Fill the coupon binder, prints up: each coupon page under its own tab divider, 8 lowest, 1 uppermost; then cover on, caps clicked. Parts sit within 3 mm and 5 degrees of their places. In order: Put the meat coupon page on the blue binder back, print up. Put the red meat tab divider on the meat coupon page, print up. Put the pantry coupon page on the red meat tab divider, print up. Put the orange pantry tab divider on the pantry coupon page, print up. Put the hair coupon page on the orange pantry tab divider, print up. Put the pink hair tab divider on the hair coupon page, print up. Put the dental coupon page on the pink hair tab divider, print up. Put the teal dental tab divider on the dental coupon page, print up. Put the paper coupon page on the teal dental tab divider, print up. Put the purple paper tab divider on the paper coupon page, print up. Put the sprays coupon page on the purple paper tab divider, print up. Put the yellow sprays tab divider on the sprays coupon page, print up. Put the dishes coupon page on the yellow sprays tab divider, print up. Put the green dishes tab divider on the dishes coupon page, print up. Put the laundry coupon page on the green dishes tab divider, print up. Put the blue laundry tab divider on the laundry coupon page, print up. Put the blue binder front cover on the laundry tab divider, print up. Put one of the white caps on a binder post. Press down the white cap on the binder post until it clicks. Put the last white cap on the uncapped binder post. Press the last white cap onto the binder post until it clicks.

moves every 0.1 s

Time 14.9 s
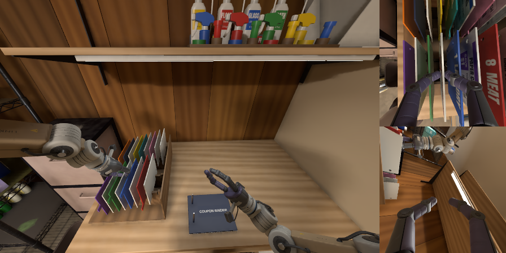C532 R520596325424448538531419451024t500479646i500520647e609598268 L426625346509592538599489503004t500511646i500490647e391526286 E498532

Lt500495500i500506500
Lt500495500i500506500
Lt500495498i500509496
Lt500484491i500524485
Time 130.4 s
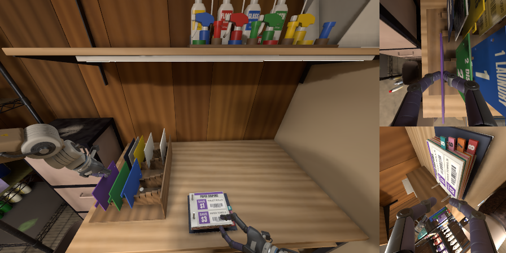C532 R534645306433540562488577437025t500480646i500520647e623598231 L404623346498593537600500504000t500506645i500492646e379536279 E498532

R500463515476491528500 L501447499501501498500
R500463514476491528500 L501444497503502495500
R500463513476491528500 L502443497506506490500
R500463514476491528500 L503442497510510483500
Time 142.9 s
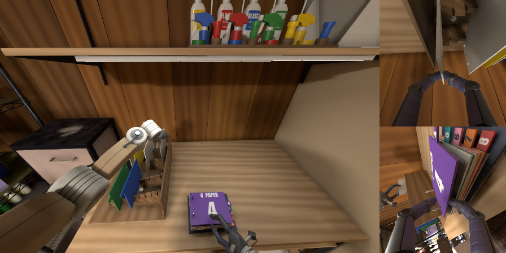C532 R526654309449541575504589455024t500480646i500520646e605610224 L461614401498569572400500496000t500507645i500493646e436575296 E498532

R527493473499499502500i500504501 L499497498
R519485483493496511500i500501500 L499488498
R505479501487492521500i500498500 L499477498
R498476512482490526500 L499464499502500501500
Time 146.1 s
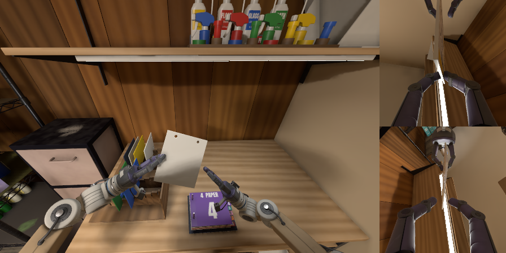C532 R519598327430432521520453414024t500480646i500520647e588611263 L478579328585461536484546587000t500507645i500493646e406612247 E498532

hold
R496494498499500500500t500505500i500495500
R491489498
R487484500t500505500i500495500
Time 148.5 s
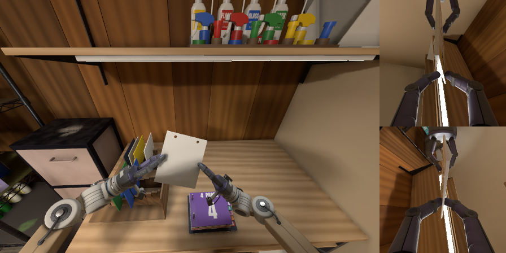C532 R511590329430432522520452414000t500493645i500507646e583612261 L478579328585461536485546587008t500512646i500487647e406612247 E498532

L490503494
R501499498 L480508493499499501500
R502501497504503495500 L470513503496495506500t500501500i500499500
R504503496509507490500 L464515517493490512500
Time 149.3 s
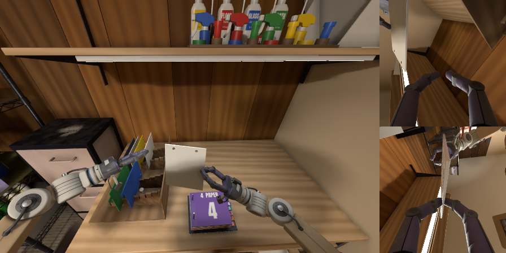C532 R515597326415454524483481403000t500493645i500507646e596611257 L454592349576503565443550565011t500514646i500487647e393605249 E498532

R510511491522517475500 L471514550485480524500
R510512491522517475500e524494480 L470514551485480524500
R509514491522517476500e520495478 L471514550485480523500
R508517490523517476500 L471514552485480524500
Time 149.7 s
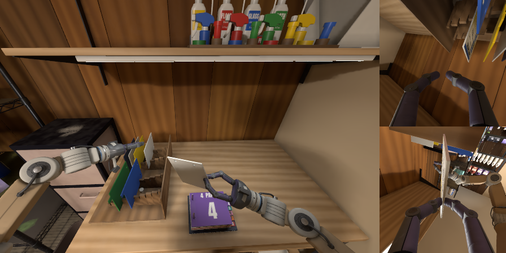C532 R519604323409478535460524412000t500493645i500507646e607608248 L440600372548540578414537535011t500514646i500486647e391594266 E498532

R508519489522517476500 L473514552485480524500
R508522488522518475500 L473514552485481524500
R507526487522517476500 L475516548486482523500
R505528487522517476500 L478518543488483521500
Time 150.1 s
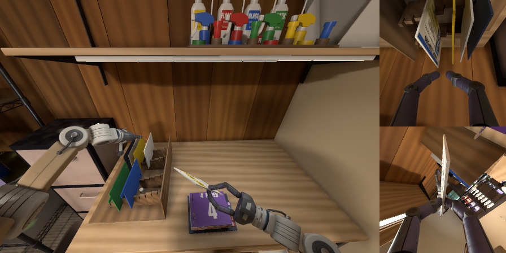C532 R521613319414494551456560433000t500493645i500507646e613606236 L429607392515563576401513508011t500514646i500486647e401579287 E498532

R505530487522517476500 L485519528492488515500
R505532486522517476500 L493519511496494508500
R504534485522517476500 L498512501
R503535485522518475500 L500505498
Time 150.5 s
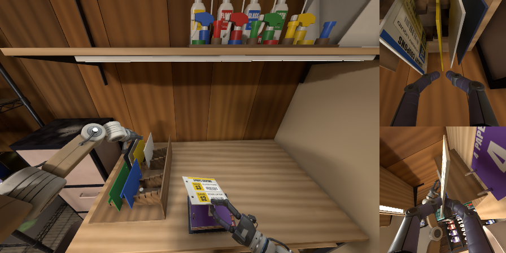C532 R524630314432503573475593473000t500493645i500507646e608608222 L424615400497570572400500496011t500514646i500486647e410573294 E498532

R503537486522518475500
R503536488520516478500
R502532491514510485500
R501524495506505493500 L501498499
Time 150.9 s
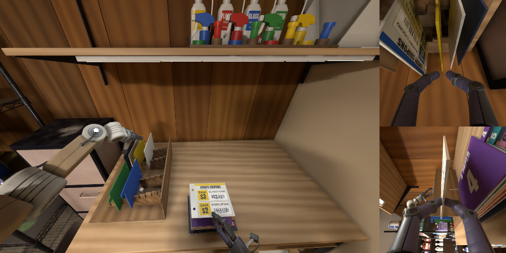C532 R526645310447500585499600499000t500493645i500507646e596612214 L424616400497570572400500496011t500514646i500486647e410573294 E498532

R501513498502502497500
R500504499
hold
hold
hold
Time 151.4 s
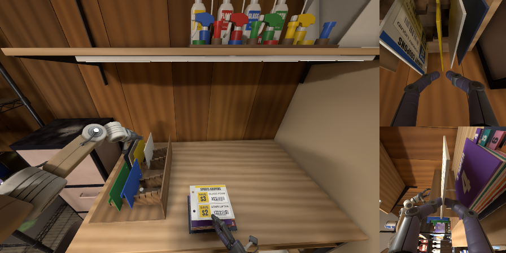C532 R526647310448500586500600500000t500493645i500507646e593613214 L424615400497570572400500496011t500514646i500486647e410573294 E498532

hold
R501498500 L501499498
L503499498
R500499500
hold
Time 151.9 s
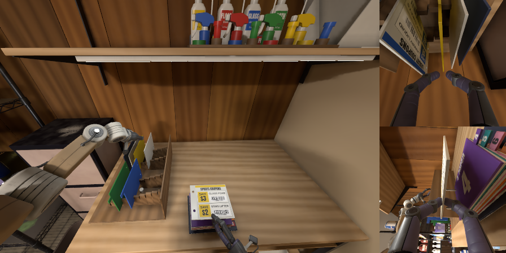C532 R526647310448500586500600500000t500493645i500507646e593613214 L425616400497570572400499496011t500514646i500486647e410573294 E498532

hold
R500502498499499499500 L500506499
R499506498497499499500 L499515499
R499509498495499499500e504500505 L499517499
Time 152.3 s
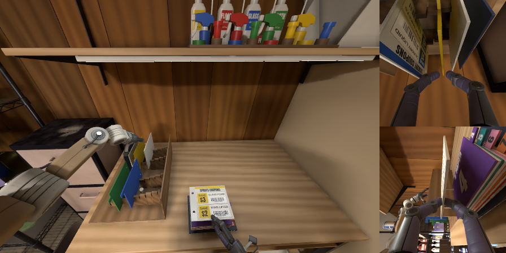C532 R525649310448503585501600497000t500493645i500507646e594613215 L424620400497570571400500496011t500514646i500486647e411574294 E498532

R500509499493500499500e506500506 L500515498
R501507500491500499500 L500512498
R500504500489500499500 L500511498
R500502500486500499500 L500505498
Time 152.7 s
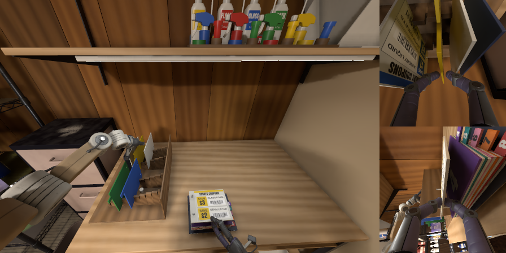C532 R526653310448517584503598482000t500494645i500507646e596612216 L424626400497570571400500496011t500514646i500486647e412576293 E498532

R500501500482500499500
R500500500481500499500
R501499500483500499500t500526484
R501499500489500500500
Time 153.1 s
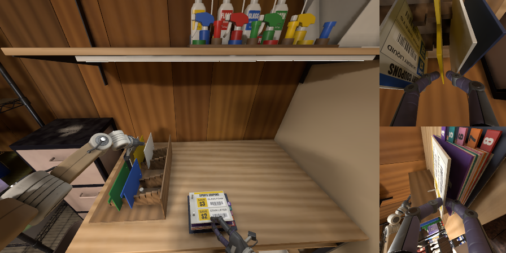C532 R526653310448538577504591458000t500494644i500508646e600611217 L424626400497570572400500496011t500514646i500486647e412576293 E498532

hold
R500499499
hold
Rt500525485i500461471
hold
R499499499
hold
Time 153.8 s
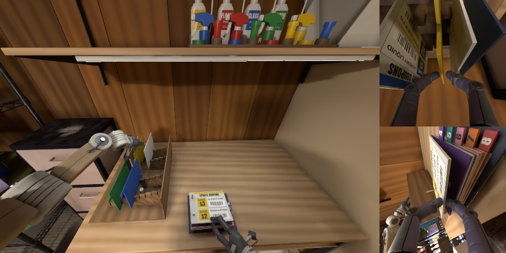C532 R526654310448539576503590457000t500494644i500508646e600611218 L424626400497570572400499496011t500514646i500486647e412576293 E498532

hold
hold
Rt500513494i500478488 Lt500496501i500505500
Rt500499500i500499500
Rt500498500i500502500 Lt500495500i500505500
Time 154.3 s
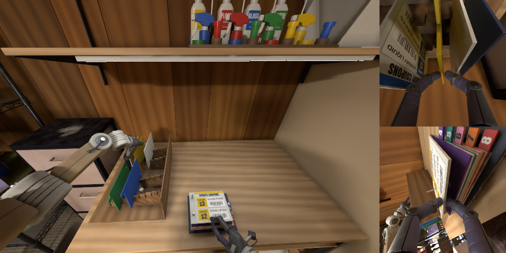C532 R526654310448539576503590456000t500493645i500509647e600611218 L424626400497570572400499496004t500511647i500490647e412576293 E498532

Rt500496500i500503500 Lt500494500i500506500
Rt500489500i500510499 L500499499t500496500i500503500
Rt500486501i500512499 Lt500489495i500516492
Rt500490501i500509500 Lt500480488i500531480
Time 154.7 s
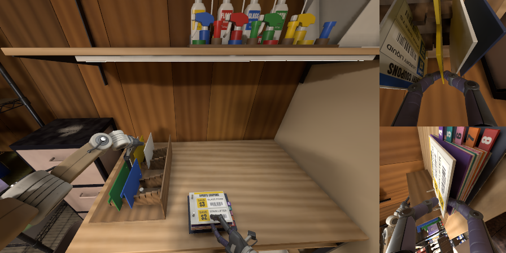C532 R525654310448539576503590456020t500481645i500517646e600611218 L424626400497570572400500496000t500508646i500492647e413576293 E498532

Rt500496501 Lt500473481i500540469
R500499499 Li500539471
Ri500504501 Lt500473483i500539471
Ri500505501
R500499500
R508497492
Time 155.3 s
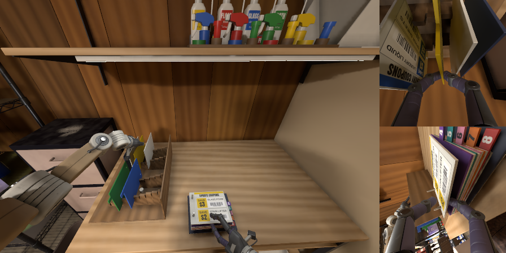C532 R526653310448539576503590456024t500480646i500519646e600611218 L424626400497570572400500496000t500507645i500493646e413576293 E498532

R524495476i500505502
R526489476496498506500i500503501 L501492498
R514482492489494516500i500499500 L501481497
R501477508484490524500i500497499 L500467497502500500500
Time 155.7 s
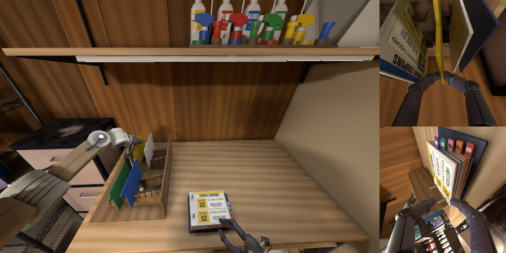C532 R533648304438538569493584447027t500480646i500522647e612604217 L424621400497569572400499496000t500507645i500493646e411575294 E498532

R498476513481488528500 L500455494505500500500
R498475513479488528500 L500449488511500500500
R498476511480489527500 L499450480519500501500
R498476511481489527500 L500450473525500501500
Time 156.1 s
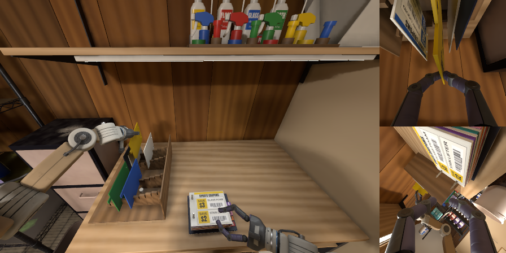C532 R531638309415524547474558423025t500480646i500520646e621599231 L424600394496553585400499496000t500507645i500493646e401578287 E498532

R498475512480488529500 L502449470527501501500
R497476513480488529500 L506453469526503498500
R497475514479488530500 L513458463525508494500
R496475513480488529500 L521468459521514490500
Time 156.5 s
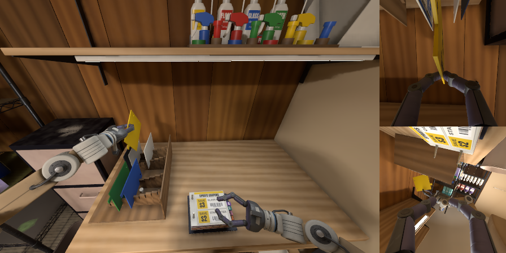C532 R530629314405500530471524408025t500480646i500520646e618602244 L427582383502524597400503501000t500507645i500493646e385582273 E498532

R495475512480488529500 L530482456515520485500
R495476511480488529500 L536494457509525483500
R495476512480488529500 L539499457506528482500
R495476512480489529500 L541502457505529482500
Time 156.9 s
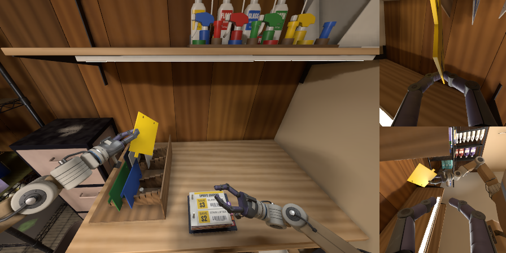C532 R528617320410461518489480403025t500480646i500520646e607605258 L445578362542502591412526540000t500507645i500493646e376584259 E498532

R495476511480489528500 L541502458504528482500
R492473511481489528500 L542502457504529481500
R485469511483491525500 L542502457505529481500
R481468510487493518500 L541502458505529482500
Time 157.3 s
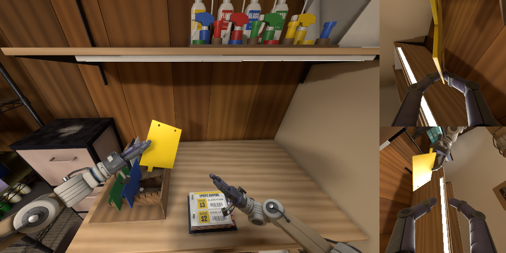C532 R524604325427434520516455412025t500480646i500520646e593608265 L463579344573482566445543572000t500507645i500493646e377588253 E498532

R483474507493496510500 L541502459505528482500
R487483504 L538502462504526484500
R494492501 L530502471503520488500
L519500482502513492500
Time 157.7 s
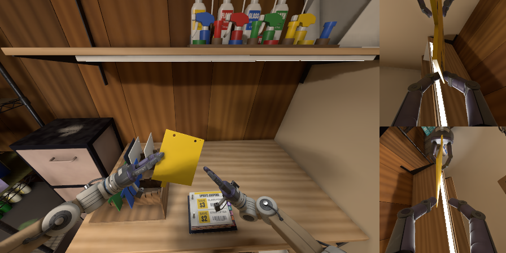C532 R519598327431431521521453414025t500480646i500520646e586610265 L477579330584463539481547586000t500507645i500493646e384595254 E498532

L509499491
hold
hold
hold
hold
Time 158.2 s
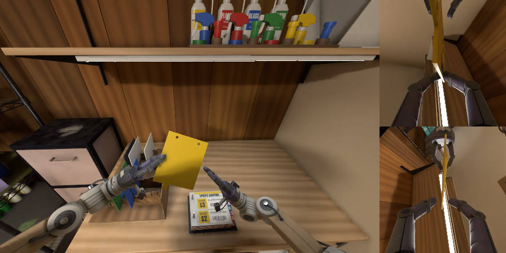C532 R519598327430431521520453414025t500480646i500520646e586610265 L478579328585461536484547587000t500507645i500493646e385596255 E498532

hold
R501498499 L501499499
hold
R501498498
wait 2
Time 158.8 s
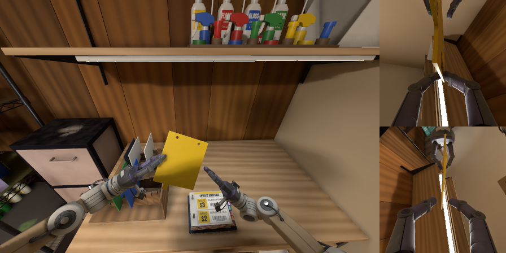C532 R519598327430431521520453414025t500480646i500520646e586610264 L479579329585461536484547587000t500507645i500493646e385596255 E498532

R495499497499501502500t500504500i500497500
R489498496498503503500t500505500i500495500
R485491498498502503500t500505500
R485484502t500505500i500495500
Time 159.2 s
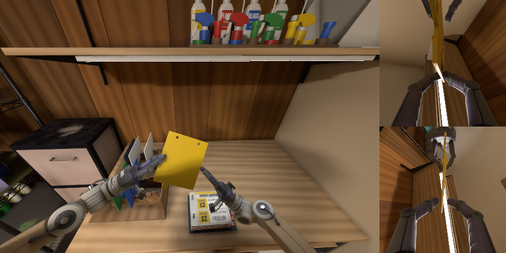C532 R514596327433429524520452415016t500484646i500516646e582612262 L479579329585461536484546587000t500507645i500493646e385596255 E498532

R488485503t500505500i500495500
R492490502t500505500i500495500
R496494500t500505500i500495500
Rt500505500i500495500
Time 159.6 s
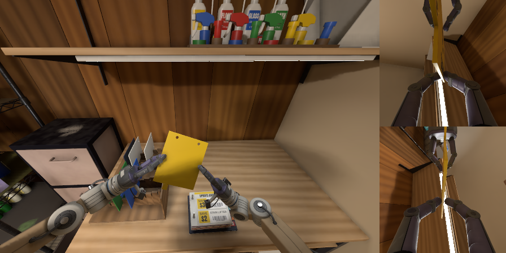C532 R511593328433429524520452415004t500490646i500511647e579613261 L479580329585461536484547587000t500507645i500493646e386596255 E498532

Rt500505500i500495500
Rt500501500i500498500
Rt500510495i500484493
Rt500520488i500470481
Rt500528481i500461471 Lt500480489i500532480
Rt500527482 Lt500493497i500512495
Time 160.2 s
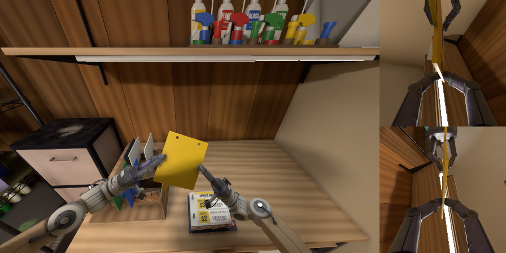C532 R511593328433429524520452415000t500494645i500508646e579613261 L479580329585461536484547587000t500507645i500493646e386596255 E498532

Rt500527483 Lt500501500i500499500
Lt500503500i500497500
Ri500462472 Lt500504499i500495499
hold
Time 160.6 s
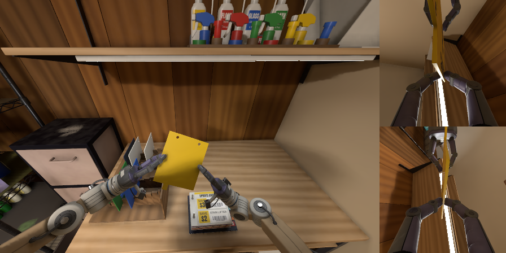C532 R511593328433429524520452415000t500494645i500508646e579613261 L479579329585461536484547587004t500510645i500490646e386596255 E498532

hold
Lt500501500
R501498499
hold
L499500498
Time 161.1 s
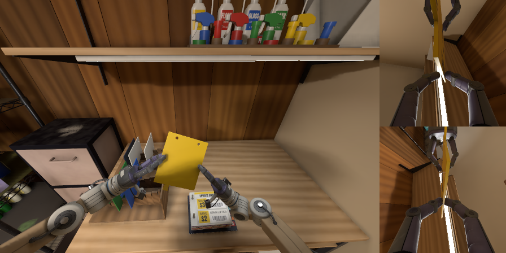C532 R511593328433429524520452415000t500494645i500508646e579613261 L479579329585461536484547587008t500512645i500487646e386596255 E498532

L492503495
R501499499501501499500 L483507493
R502501497504504495500e503499502 L472511500498496504500t500501501i500499501
R504503496509507490500 L464515511495492509500t500502501
